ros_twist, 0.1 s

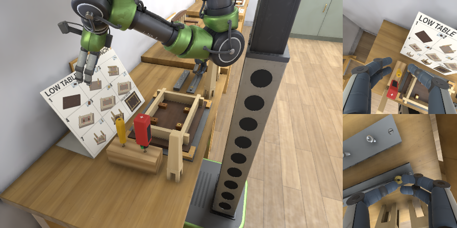R 180 -417 778, 0 0 -100, -31 -95 0, 5, tips 0 -13 129, 12 11 131, -12 7 129. L 350 333 1120, 34 13 -93, 31 -95 -2, 33, tips 0 26 145, 12 -25 146, -12 -25 146. Base. Camera -54 781 1413, 26 -75 -61, -94 -33 0

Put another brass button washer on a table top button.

right_twist: {linear: {x: 0.000, y: -0.002, z: 0.050}, angular: {x: 0.00, y: 0.00, z: 0.00}}
right_gripper: {position: 0.000}
right_thumb: {thumb_x: 0.000, thumb_y: 0.000, thumb_z: 0.000}
right_index: {index_x: 0.000, index_y: 0.000, index_z: 0.000}
right_middle: {middle_x: 0.000, middle_y: 0.000, middle_z: 0.000}
left_twist: {linear: {x: 0.001, y: -0.004, z: 0.001}, angular: {x: 0.00, y: 0.00, z: 0.00}}
left_gripper: {position: 0.033}
left_thumb: {thumb_x: 0.000, thumb_y: 0.000, thumb_z: 0.000}
left_index: {index_x: 0.000, index_y: 0.000, index_z: 0.000}
left_middle: {middle_x: 0.000, middle_y: 0.000, middle_z: 0.000}
cmd_vel: {linear: {x: 0.000, y: 0.000}, angular: {z: 0.00}}
